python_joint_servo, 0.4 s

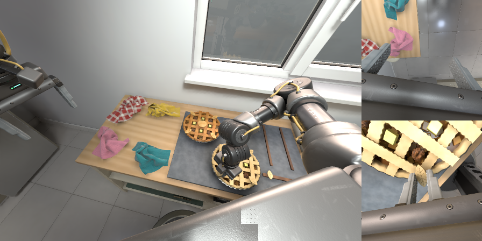R joints 75 41 -118 136 -71 -35 76, 288 -271 79, 0 -1 -100, -96 -29 0, 19. L joints 141 32 -118 119 -72 38 -143, 438 240 469, 1 0 -100, -70 71 0, 110. Torso joints 821. Base. Head -16 50. Camera 125 -20 732, 62 -18 -77, -28 -96 0
right.servo_j([1.310, 0.708, -2.068, 2.381, -1.232, -0.617, 1.328])
right.gripper.move(0.019)
left.servo_j([2.468, 0.567, -2.058, 2.077, -1.249, 0.655, -2.498])
left.gripper.move(0.110)
torso.move(0.821)
base.move(0.000, 0.000, 0.000)
head.move(-0.279, 0.873)

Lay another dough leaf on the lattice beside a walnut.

right.servo_j([1.282, 0.713, -2.061, 2.350, -1.210, -0.632, 1.293])
right.gripper.move(0.034)
left.servo_j([2.468, 0.569, -2.059, 2.077, -1.249, 0.655, -2.500])
head.move(-0.281, 0.871)
